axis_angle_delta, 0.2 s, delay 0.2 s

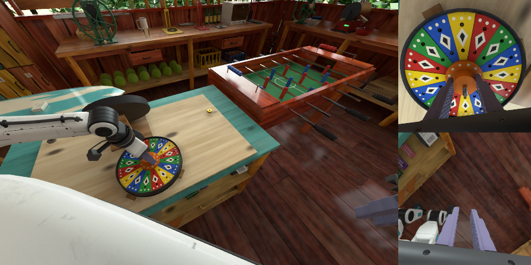R 330 -351 183, 0 0 -100, -9 -100 0, 25. L 347 315 67, 19 -5 -98, 28 96 0, 44. Base. Head 18 49. Camera 144 24 557, 63 21 -75, 31 -95 0

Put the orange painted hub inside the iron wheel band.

right position: 0.0 0.0 0.0
left position: 0.0 0.0 -0.1; rotation: -0.98 -0.20 -0.07 0.3; gripper: 6.2
base: 0.0 0.0 0.0
